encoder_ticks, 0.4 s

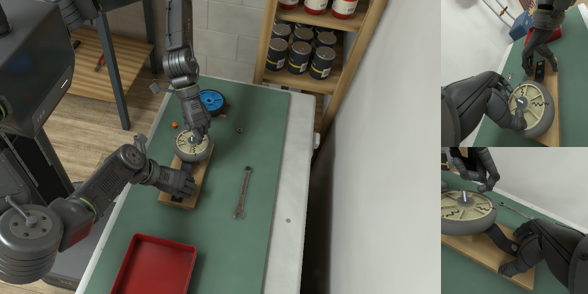R joints 94 40 -122 126 -154 54 -58, 455 -53 47, 1 37 -93, 100 -1 1, 65, tips 12 0 104, 17 78 106, 3 78 105, -10 79 102, -24 80 90. L joints 105 43 -118 120 64 -36 42, 468 59 111, 3 -3 -100, -65 76 -4, 23, tips 14 -15 91, 13 -64 92, 5 -37 62, -8 -34 56, -18 -33 50. Torso joints 724. Base. Camera 636 -547 886, -9 60 -79, 98 21 5
3117,2506,665,3486,296,2663,1388,65,12,0,104,17,78,106,3,78,105,-10,79,102,-24,80,90,3245,2539,709,3416,2779,1639,2524,23,14,-15,91,13,-64,92,5,-37,62,-8,-34,56,-18,-33,50,724,0,0,2048

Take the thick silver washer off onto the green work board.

3113,2505,663,3477,307,2650,1387,65,12,0,104,17,78,105,3,77,105,-13,76,104,-24,80,90,3214,2532,700,3406,2734,1655,2544,23,13,-14,91,13,-64,92,5,-37,62,-8,-34,55,-18,-33,50,723,0,0,2048
